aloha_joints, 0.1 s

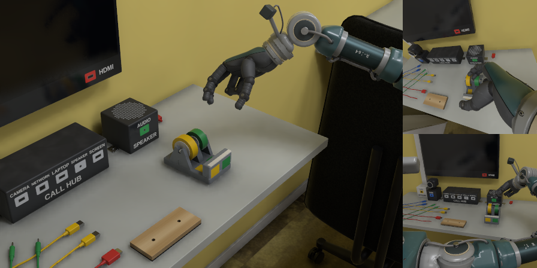R joints 84 74 -66 91 -74 61 -130, 585 -298 185, 6 75 -66, 95 -25 -20, 71, tips 15 4 124, 24 89 125, 6 89 125, -9 40 66, -21 39 59. Torso joints 587. Base. Camera 123 648 773, 40 -74 -54, -88 -48 0
[1.462, 1.298, -1.144, 1.589, -1.297, 1.071, -2.261, 0.73, 0.015, 0.004, 0.124, 0.024, 0.089, 0.125, 0.006, 0.089, 0.125, -0.009, 0.040, 0.066, -0.021, 0.039, 0.059, 0.587, 0.000, 0.000, 0.000]

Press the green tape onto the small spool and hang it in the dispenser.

done
